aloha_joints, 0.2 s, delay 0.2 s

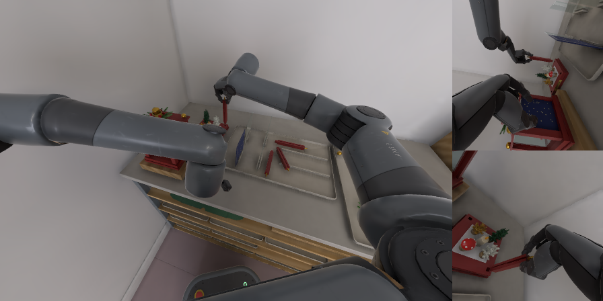R joints 74 48 -62 81 61 -51 8, 771 -127 170, 31 -16 -94, 76 64 13, 3, tips 16 32 123, 25 59 125, 6 45 63, -13 42 57. L joints 99 46 -85 127 -148 102 -114, 497 33 163, 56 50 -66, -82 45 -35, 17, tips 17 -23 124, 25 -69 125, 6 -44 75, -13 -40 67. Torso joints 540. Base. Camera 129 -14 515, 68 -13 -72, -18 -98 0
[1.730, 0.794, -1.484, 2.224, -2.584, 1.774, -1.993, 0.17, 0.017, -0.023, 0.124, 0.025, -0.069, 0.125, 0.006, -0.044, 0.075, -0.013, -0.040, 0.067, 1.290, 0.844, -1.088, 1.405, 1.061, -0.896, 0.141, 0.03, 0.016, 0.032, 0.123, 0.025, 0.059, 0.125, 0.006, 0.045, 0.063, -0.013, 0.042, 0.057, 0.540, 0.000, 0.000, 0.000]

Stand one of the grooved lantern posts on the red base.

[1.730, 0.795, -1.484, 2.225, -2.585, 1.773, -1.993, 0.17, 0.017, -0.023, 0.123, 0.025, -0.069, 0.125, 0.006, -0.044, 0.075, -0.013, -0.040, 0.066, 1.285, 0.839, -1.088, 1.400, 1.055, -0.895, 0.157, 0.00, 0.019, 0.041, 0.121, 0.024, 0.050, 0.122, 0.006, 0.045, 0.063, -0.013, 0.041, 0.058, 0.540, 0.000, 0.000, 0.000]
